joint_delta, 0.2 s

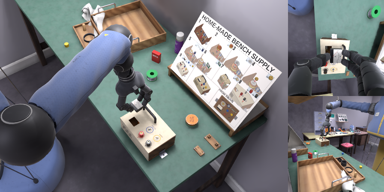R joints 106 51 -115 115 -70 -4 128, 728 -314 173, 16 0 -99, 91 40 15, 32, tips 0 -28 176, 15 26 178, -15 27 178. Torso joints 747. Base. Camera 608 -994 1159, 13 58 -80, 98 -22 0

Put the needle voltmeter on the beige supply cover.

R483500495467487550469485t500508498i500494498m500494499 B500500500
